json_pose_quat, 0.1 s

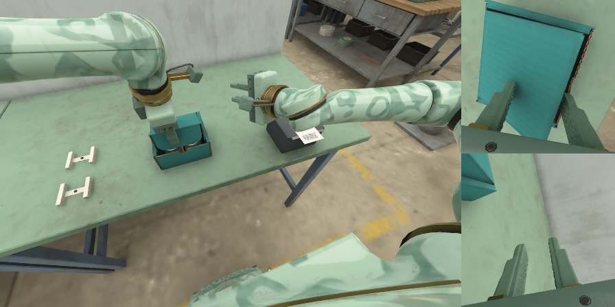R 566 -178 142, 89 32 -33, 35 -1 94, 26. L 522 12 107, 18 0 -98, -98 0 -18, 55. Base. Head -20 54. Camera 188 -25 421, 55 -20 -81, -34 -94 0
{"right": {"position": [0.566, -0.178, 0.142], "rotation": [0.301, 0.508, 0.637, 0.495], "gripper": 0.026}, "left": {"position": [0.522, 0.012, 0.107], "rotation": [0.064, -0.705, 0.703, -0.067], "gripper": 0.055}, "base": [0.000, 0.000, 0.000], "head": [-0.348, 0.944]}

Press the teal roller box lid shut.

{"left": {"position": [0.519, 0.012, 0.100], "rotation": [0.062, -0.707, 0.702, -0.065], "gripper": 0.054}}
